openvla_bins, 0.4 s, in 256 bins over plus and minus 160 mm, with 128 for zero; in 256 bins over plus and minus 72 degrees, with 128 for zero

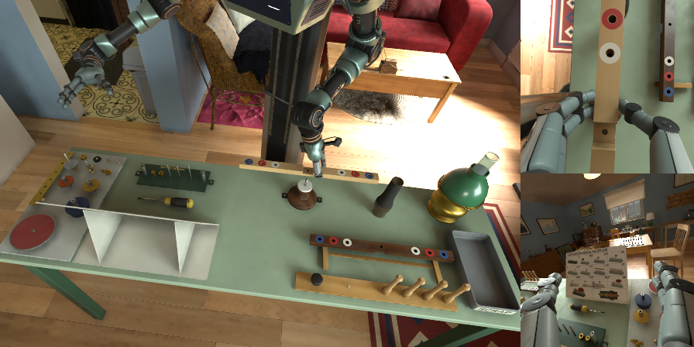R -547 -243 952, 22 80 -57, -97 24 -4, 126, tips 0 -75 146, 12 74 147, -12 74 147. L 199 -9 1005, 30 65 70, -12 75 -64, 26, tips 0 21 144, 12 -22 145, -12 -22 146. Base. Camera 916, 5 -64 -76

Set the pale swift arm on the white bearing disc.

129 129 127 128 128 128 255 128 128 128 128 128 128 128 128 128 128 136 137 128 128 128 22 128 128 128 128 128 128 128 128 128 128 128 128
